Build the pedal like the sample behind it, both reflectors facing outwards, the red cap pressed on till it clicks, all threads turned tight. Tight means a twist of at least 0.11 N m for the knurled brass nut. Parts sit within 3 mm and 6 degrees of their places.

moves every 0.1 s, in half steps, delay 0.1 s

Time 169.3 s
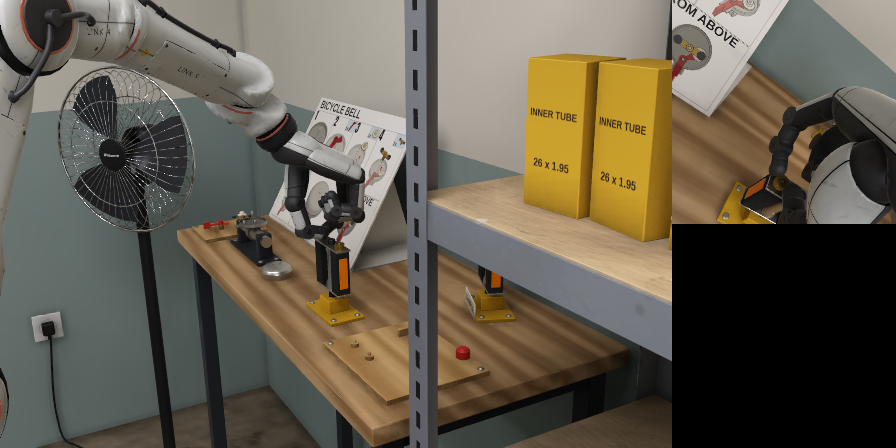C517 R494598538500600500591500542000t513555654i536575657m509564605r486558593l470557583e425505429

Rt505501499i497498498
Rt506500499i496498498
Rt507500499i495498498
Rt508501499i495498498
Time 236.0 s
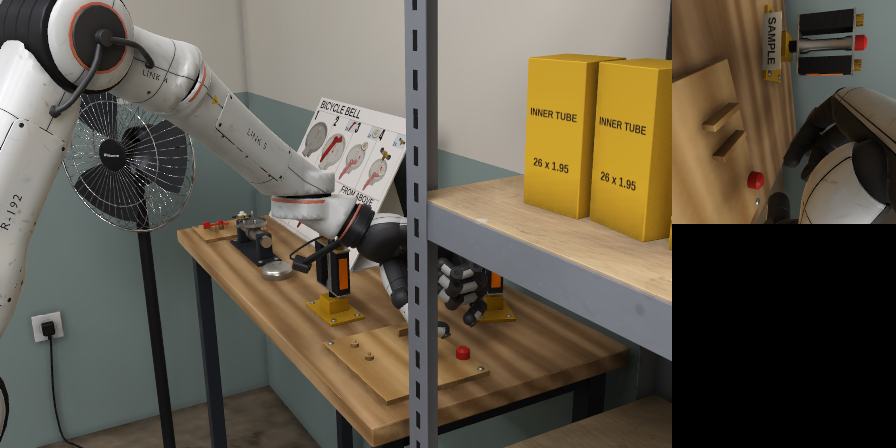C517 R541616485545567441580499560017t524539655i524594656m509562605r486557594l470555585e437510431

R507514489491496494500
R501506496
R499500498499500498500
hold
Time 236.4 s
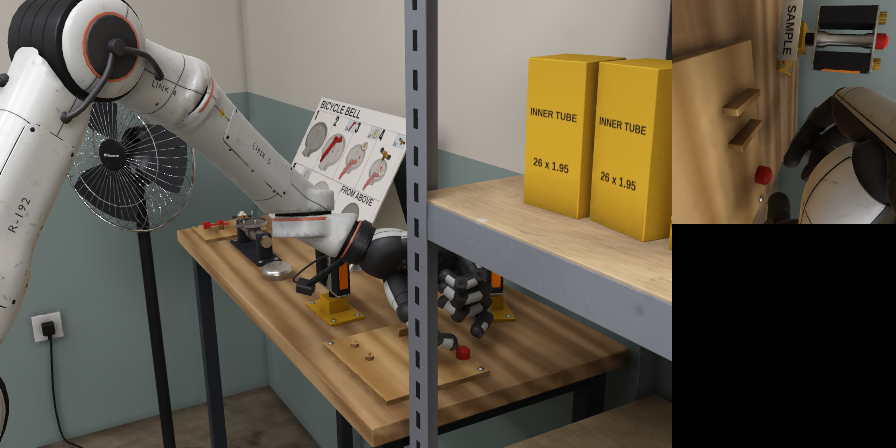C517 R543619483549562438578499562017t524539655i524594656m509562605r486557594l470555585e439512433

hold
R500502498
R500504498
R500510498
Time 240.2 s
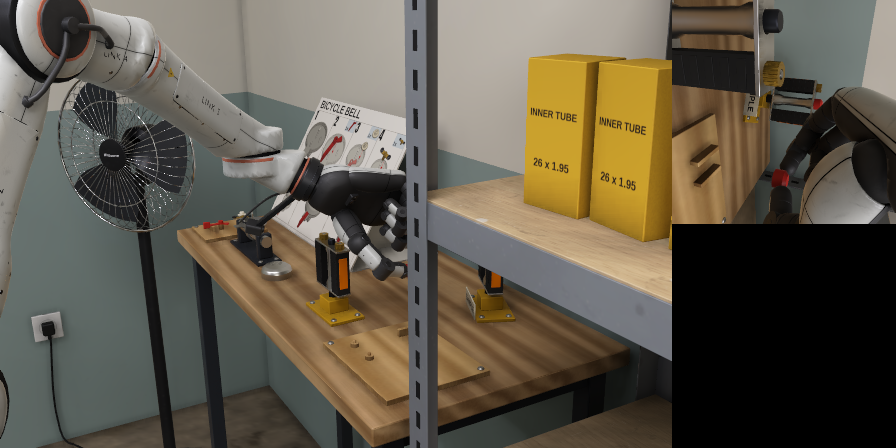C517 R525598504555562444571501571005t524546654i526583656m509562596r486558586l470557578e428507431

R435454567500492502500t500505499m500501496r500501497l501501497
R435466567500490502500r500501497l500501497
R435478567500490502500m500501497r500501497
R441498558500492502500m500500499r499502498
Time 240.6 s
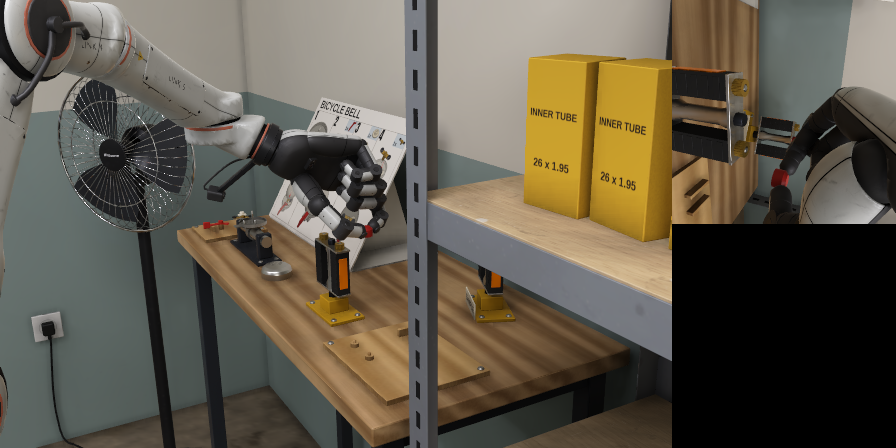C517 R510588519559562449565501576005t524547655i526583656m509564591r486559582l469559574e422507433

R452512546502492500500
R468520530502494500500m500500499
R485518513
R495510503500498500500r500501499
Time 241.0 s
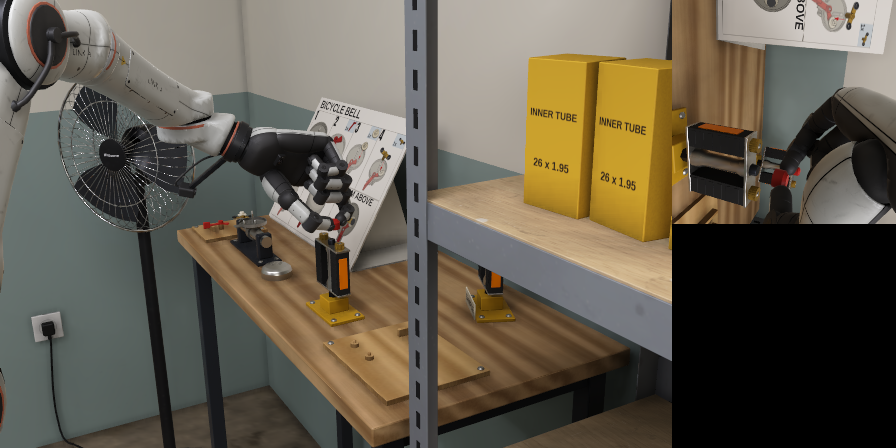C517 R500590530561563452561502579005t524547655i526583656m509564590r485561580l469559573e420510439

Rt500503499i500497499m500500501r500501500
Rt500502499i500498499m500499503r500499502l501499502
Rm500499505r500498504l501498503
Rm500499505r500498504l501498504
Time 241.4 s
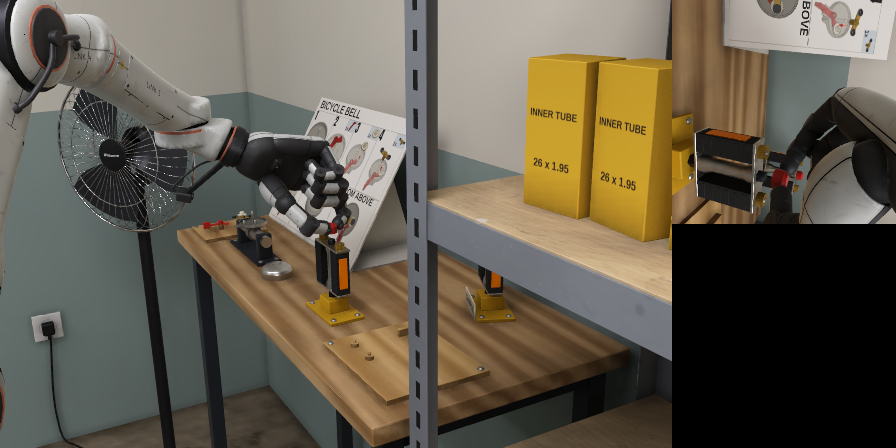C517 R499592531562562452560502580005t524546655i525583656m509564590r486561580l469559573e419510439

R501500496500500502500r500499503l501499503
R501502496499500504500
R501504496497500503500
R501504496
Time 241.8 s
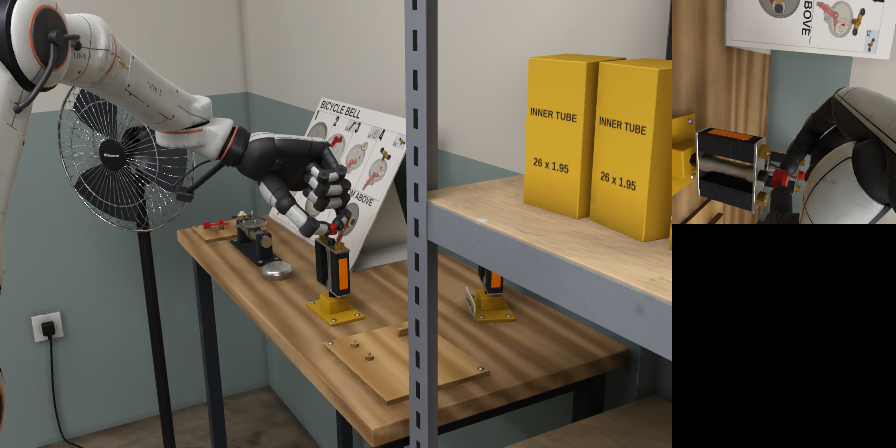C517 R499592531561563452560503580005t524546655i525583656m509563595r486559585l469557577e420510439

R501506496m500500502r500500501
R501506496
R501508496
R501508496
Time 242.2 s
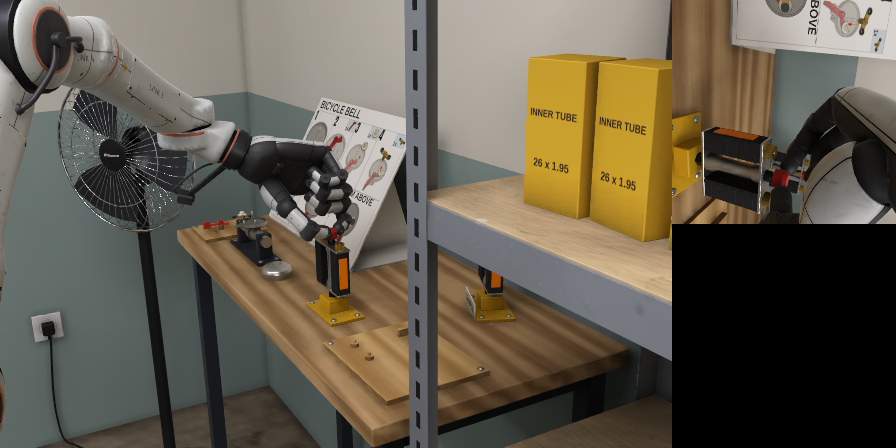C517 R499594531561563451560504580005t524546655i525583656m509562596r486559586l469557577e420511440

R500508498
R500506498
R500504498
R501502496
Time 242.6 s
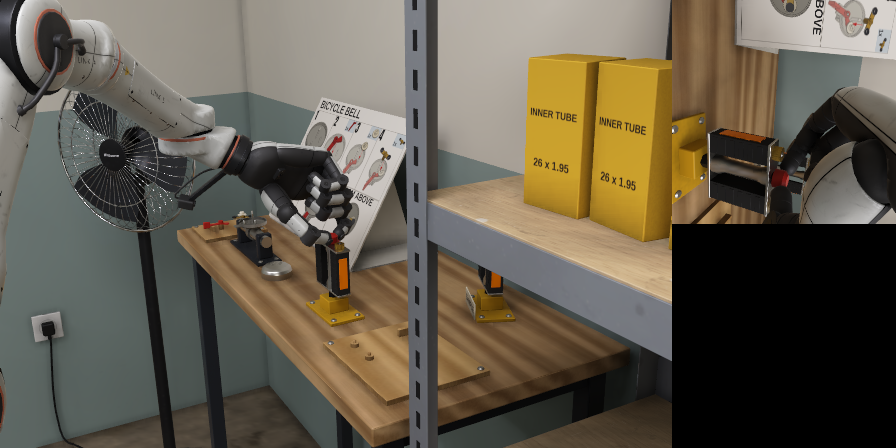C517 R499596531561563451560504580005t524546655i526583656m509562597r486559586l469557577e420511441

R501502496
hold
Rt501503499m500500499r500500499
Ri500497499m500500498r500500498l501500499
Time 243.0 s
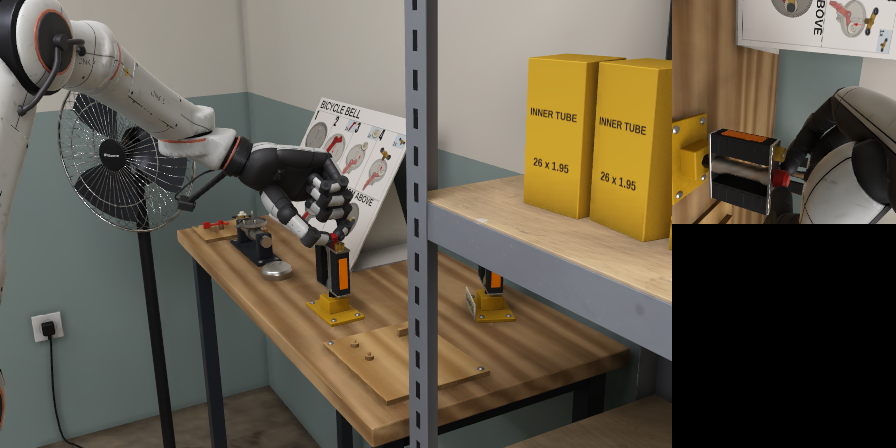C517 R499596531561563451560504580005t523546655i526583656m509562596r486559585l469557577e420511441

hold
Rt500501500i500499500m500500501r500500501l500501500
Rt500499500i500501500l500500501
Rt500498500i500502500
Rt500498500i500502500
Rt500497500i499503500
Rt500496500i499503500
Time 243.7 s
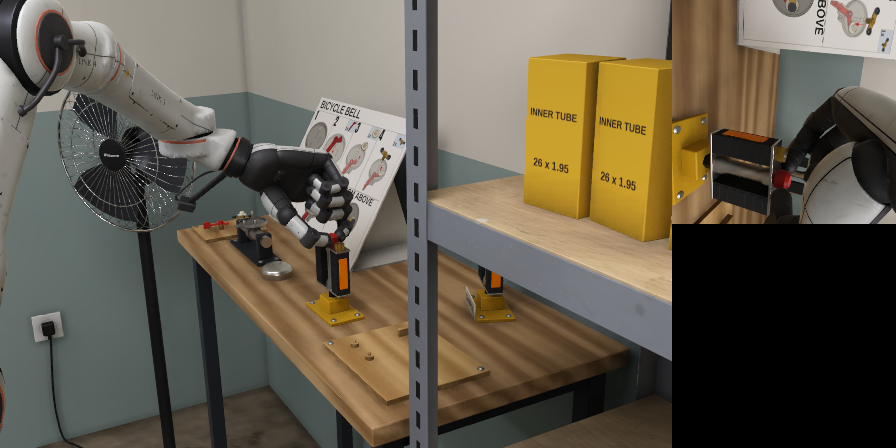C517 R499597531561563451560504580008t523544655i525585656m509562597r486559586l469557578e420511441

hold
Rt501500500i500503500m500500503r500499503l500500502
Rt501502500r500498504
R499496498i500502500m500500503r500498505l500500502
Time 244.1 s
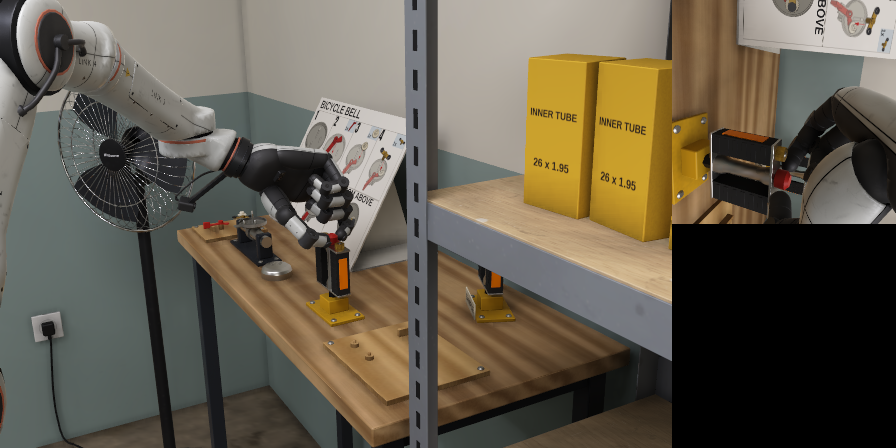C517 R499597531561563451560504580013t524541655i525589656m509562598r486558587l469557579e420511441

R499488498m500499506r500500503l501500502
R500480498r500500503l501500502
R501478496m499500503r500500503l501500502
R499480496t500503500i500497500m499501502l501499504
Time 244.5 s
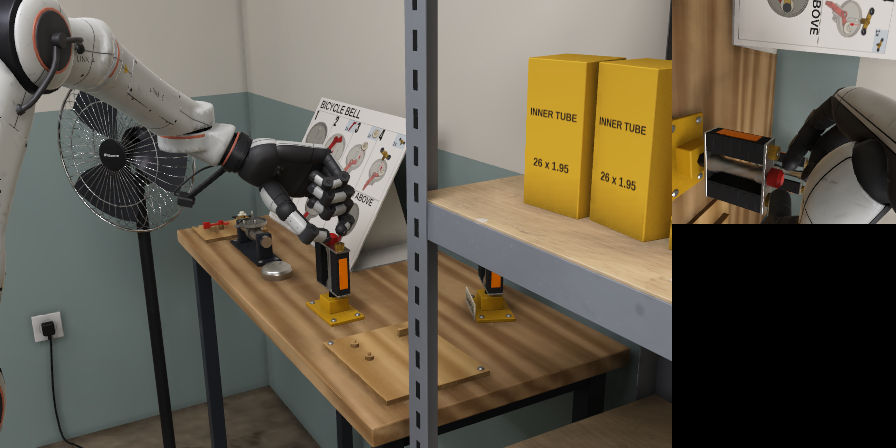C517 R499594531561563451560504580011t524543655i525590656m509561604r486557592l469557581e420511440

R497484493t500505500i500495500
R494490490m500500501
R493496488t500503500i500495500
R495498488t500502500i500495500
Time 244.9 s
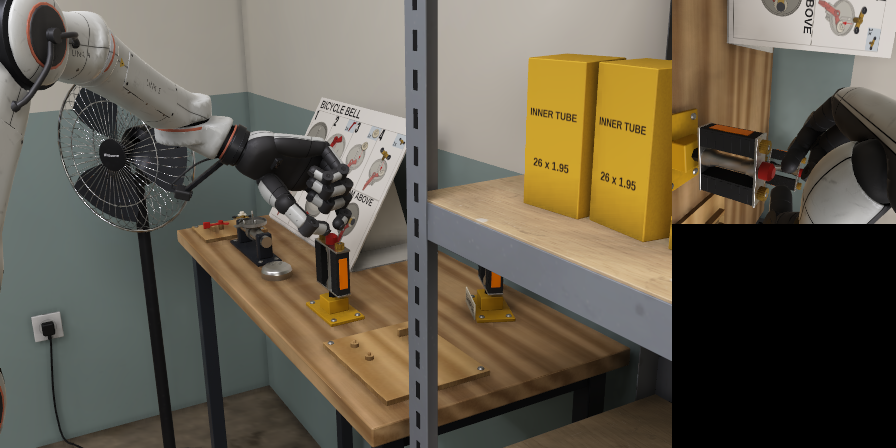C517 R498592530561563451560504580005t524547655i525586657m509562605r486557594l470556585e419509438

Rt500502500i500495500
Rt500503500i501494500
Rt500504500i501494500
Rt500504500i501494500
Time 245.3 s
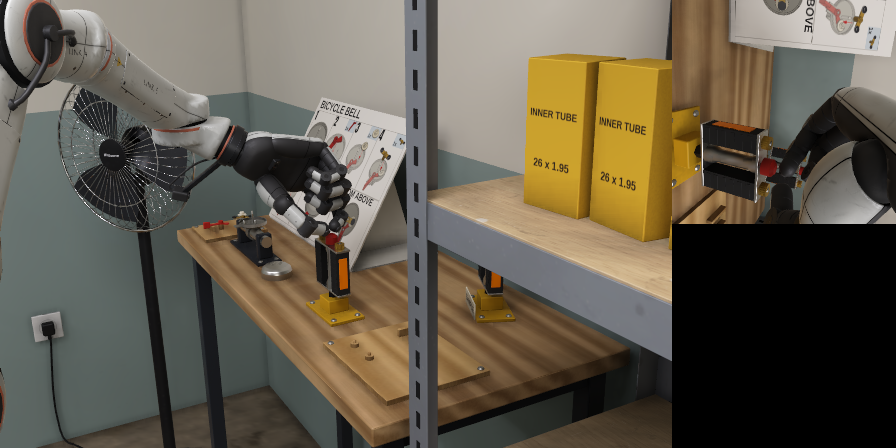C517 R498592529561563451560504580000t524550655i526581657m509561605r486557594l470556585e419509437

Rt500504500i500494500
Rt500504500i500496499
Rt500504500i501497499
R497500495t500504500
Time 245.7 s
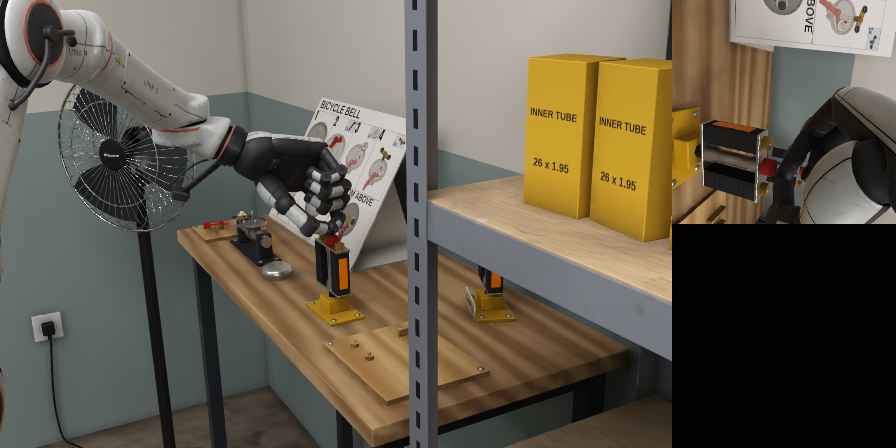C517 R498592529561563451560504580000t524555655i526575657m509561605r486557594l470556585e419509438

R493502494t500500499
R493504496t501505497i501494497m500500499r500500498l500500498
R497508497t501502498i501496498m500500495r500500496l501500496
R501512496r500500496
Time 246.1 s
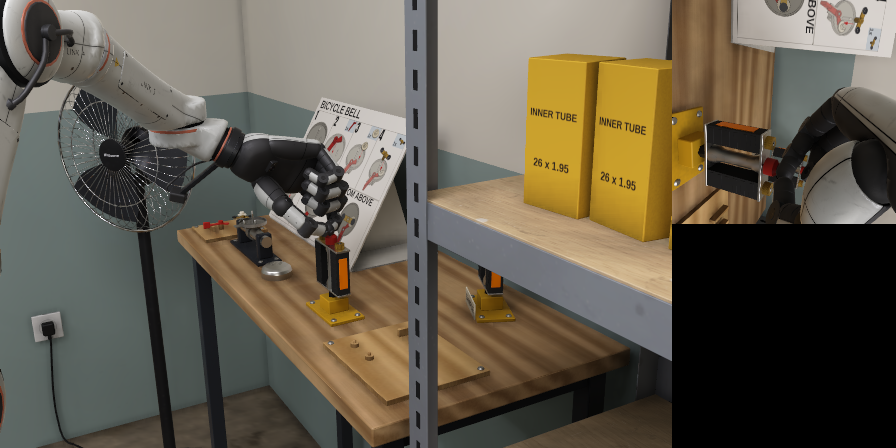C517 R497592529561563452560504580000t524557654i527573656m509562604r486557593l470556584e419509437

R501516496i500498499m500500495r500500496l500500496
R499518496i500499500m500500496r500501496l500501497
R499520496t500501500
R499520496r500502498
